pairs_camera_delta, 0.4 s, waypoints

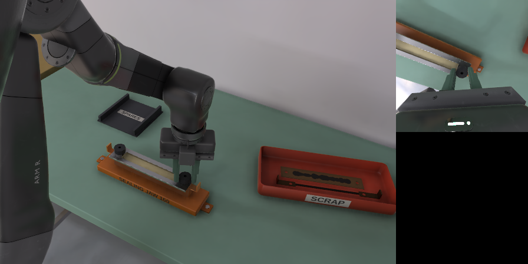R -28 98 799, -7 77 64, 100 5 5, 28. Camera 666, 6 -77 -64

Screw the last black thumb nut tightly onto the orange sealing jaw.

position x=+0 y=+0 z=+1 rotation rx=-0.8 ry=+13.2 rz=+10.7 grip=+14
